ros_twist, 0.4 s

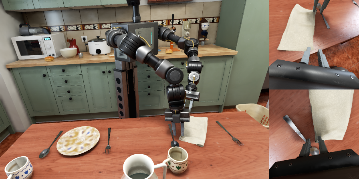R 655 -390 26, 18 -5 -98, 91 40 15, 26. L 594 -186 32, 15 -65 -74, -98 -22 -1, 26. Camera 922 -953 535, -64 65 -41, 73 68 -5

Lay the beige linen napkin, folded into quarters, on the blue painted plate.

right_twist: {linear: {x: 0.034, y: 0.007, z: 0.113}, angular: {x: 0.00, y: 0.00, z: 0.00}}
right_gripper: {position: 0.026}
left_twist: {linear: {x: 0.036, y: 0.008, z: 0.111}, angular: {x: 0.00, y: 0.00, z: 0.00}}
left_gripper: {position: 0.026}
